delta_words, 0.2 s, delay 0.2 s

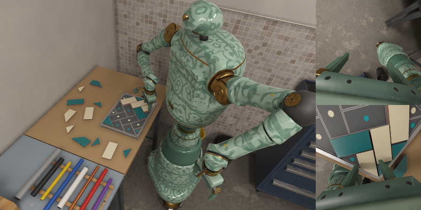R 16 959 992, -4 100 8, -41 -9 91, 59. L 251 811 400, 0 100 0, -38 0 92, 110. Base. Camera 1808, 6 69 72, 100 -8 0

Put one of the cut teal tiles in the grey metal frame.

R right 1 up 11 away 59 tipnear 2 cw 18 L right 0 B500500500
